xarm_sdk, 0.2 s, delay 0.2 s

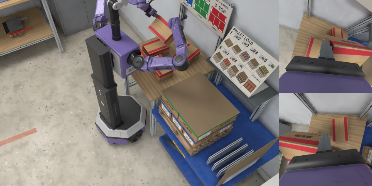R 529 -152 390, 58 29 -76, 22 -96 -19, 0. L 512 75 385, 61 -26 -75, -12 -96 24, 0. Base. Camera -698 -1207 1705, 37 47 -80, 78 -63 -2
right.set_servo_cartesian([529.0, -151.7, 389.6, -166.0, -38.5, 4.4])
right.set_gripper_position(0)
left.set_servo_cartesian([511.7, 74.7, 385.5, 162.3, -38.4, 4.3])
left.set_gripper_position(0)
base.move(0.0, 0.0, 0.0)

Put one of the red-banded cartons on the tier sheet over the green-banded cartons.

right.set_servo_cartesian([442.4, -205.6, 410.1, -166.3, -38.0, 8.2])
left.set_servo_cartesian([411.2, 12.3, 407.7, 158.9, -38.1, 7.6])
left.set_gripper_position(4)
